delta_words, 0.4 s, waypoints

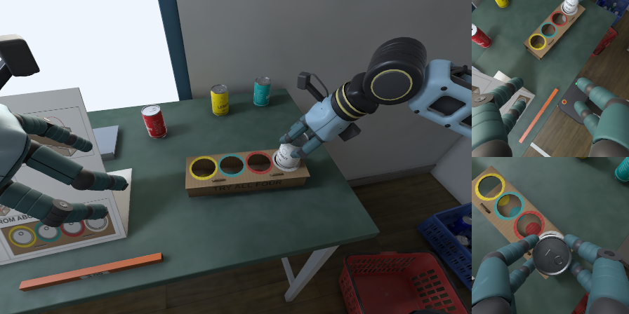R 129 346 363, -38 87 31, 61 -1 79, 31, tips 19 -22 130, 19 25 131, -19 29 131, -19 -26 131. L -174 215 166, 34 87 37, 73 0 -68, 70, tips 19 42 131, 19 -44 131, -19 -44 131, -19 43 131. Base. Head -12 48. Camera 473, 0 74 67, 100 0 0

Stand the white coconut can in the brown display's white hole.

R left 6 down 22 away 5 tipnear 4 tipright 5 close 15t499518494i501469487m501469489r501533486 L right 0 tipaway 0t500500500i500500500m500500500r500500500 E500500
